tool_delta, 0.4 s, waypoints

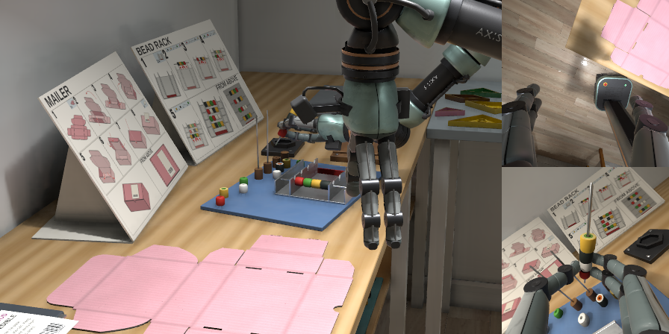R 68 493 1731, -84 11 54, 51 52 69, 11, tips 0 -14 145, 12 15 146, -12 13 146. L 120 338 856, 0 100 0, -8 0 100, 126, tips 0 75 145, 12 -74 147, -12 -74 147. Base. Camera 599, -1 32 95, 100 2 0

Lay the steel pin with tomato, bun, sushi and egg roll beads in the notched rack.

R498495484488523563489t500508497i500495498m500494498 L500500500 B500500500
